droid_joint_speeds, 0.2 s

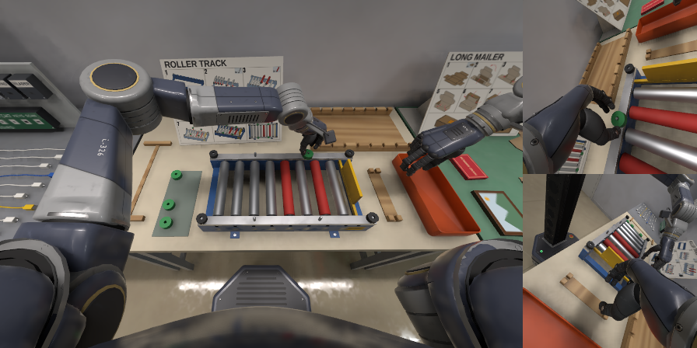R joints 75 85 -75 66 116 -111 -100, 396 -432 153, 0 0 -100, -18 98 0, 40, tips 14 19 124, 23 74 125, 6 74 126, -10 40 66, -21 39 60. L joints -1 98 -103 74 82 -46 32, 510 -159 109, 0 0 -100, -64 77 0, 35, tips 15 -22 124, 23 -72 125, 7 -71 125, -10 -43 56, -22 -42 51. Torso joints 512. Base. Head 0 56. Camera 105 -3 561, 56 0 -83, 0 -100 0

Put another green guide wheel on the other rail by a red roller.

[0.00, 0.00, 0.00, 0.00, 0.00, 0.00, 0.01, 0.58, 0.000, 0.000, 0.000, 0.000, 0.000, 0.000, 0.000, 0.000, 0.000, 0.000, 0.000, 0.000, 0.000, 0.000, 0.000, 0.53, 0.27, 0.21, 0.47, 0.24, -0.14, -0.15, 0.47, 0.000, 0.028, 0.000, 0.004, -0.039, 0.001, 0.000, -0.039, 0.001, 0.001, 0.002, 0.019, -0.003, 0.001, 0.011, 0.000, 0.000, 0.000, 0.00, 0.00, 0.00]
